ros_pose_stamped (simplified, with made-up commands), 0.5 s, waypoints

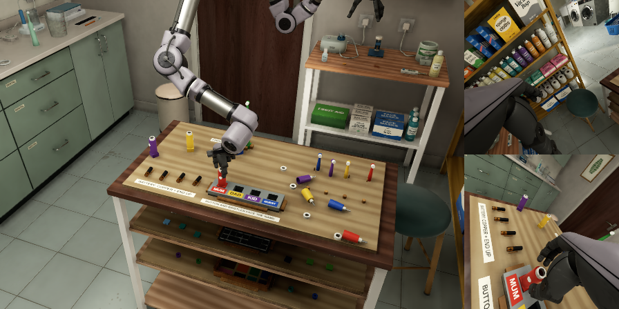R 185 -471 107, -2 1 -100, -65 76 2, 43, tips 15 18 124, 23 76 126, 5 76 125, -11 40 66, -27 38 59. L 520 278 461, 0 0 -100, -100 0 0, 96, tips 15 12 123, 26 -105 124, 5 -106 125, -16 -106 122, -40 -102 103. Base. Camera 617 -1486 953, -29 76 -58, 93 36 0
right_pose: {position: {x: 0.1848, y: -0.4712, z: 0.1074}, orientation: {x: 0.344, y: -0.939, z: -0.008, w: 0.006}}
right_gripper: {position: 0.0432}
right_thumb: {thumb_x: 0.0153, thumb_y: 0.0178, thumb_z: 0.1244}
right_index: {index_x: 0.0231, index_y: 0.0762, index_z: 0.1257}
right_middle: {middle_x: 0.0050, middle_y: 0.0758, middle_z: 0.1253}
right_ring: {ring_x: -0.0113, ring_y: 0.0401, ring_z: 0.0656}
right_little: {little_x: -0.0271, little_y: 0.0376, little_z: 0.0592}
left_pose: {position: {x: 0.5201, y: 0.2783, z: 0.4608}, orientation: {x: 0.707, y: -0.707, z: 0.000, w: 0.000}}
left_gripper: {position: 0.0960}
left_thumb: {thumb_x: 0.0150, thumb_y: 0.0120, thumb_z: 0.1231}
left_index: {index_x: 0.0259, index_y: -0.1054, index_z: 0.1244}
left_middle: {middle_x: 0.0050, middle_y: -0.1062, middle_z: 0.1253}
left_ring: {ring_x: -0.0161, ring_y: -0.1063, ring_z: 0.1217}
left_little: {little_x: -0.0397, little_y: -0.1020, little_z: 0.1032}
base: {forward: 0.0000, left: 0.0000, turn_left: 0.000}

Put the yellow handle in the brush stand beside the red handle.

right_pose: {position: {x: 0.1602, y: -0.4297, z: 0.1367}, orientation: {x: 0.260, y: -0.965, z: 0.016, w: 0.003}}
right_gripper: {position: 0.0434}
right_thumb: {thumb_x: 0.0154, thumb_y: 0.0179, thumb_z: 0.1244}
right_index: {index_x: 0.0231, index_y: 0.0763, index_z: 0.1256}
right_middle: {middle_x: 0.0050, middle_y: 0.0759, middle_z: 0.1253}
right_ring: {ring_x: -0.0115, ring_y: 0.0401, ring_z: 0.0658}
right_little: {little_x: -0.0271, little_y: 0.0376, little_z: 0.0594}
left_pose: {position: {x: 0.5201, y: 0.2784, z: 0.4609}, orientation: {x: 0.707, y: -0.707, z: 0.000, w: 0.000}}
base: {forward: -0.0002, left: -0.0002, turn_left: 0.000}
